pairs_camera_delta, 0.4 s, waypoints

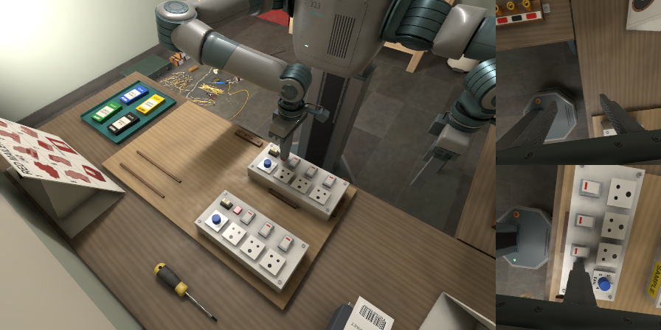R 114 -33 840, 2 62 79, -60 63 -48, 0. L 446 14 686, 3 61 79, -60 64 -48, 90. Base. Camera 727, -3 -61 -79

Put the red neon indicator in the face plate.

R: position x=+1 y=-14 z=-15 rotation rx=+0.0 ry=+0.3 rz=-0.3 grip=+1 | L: position x=+0 y=+0 z=-1 | base forward=+0 left=+0 turn_left=+0.0
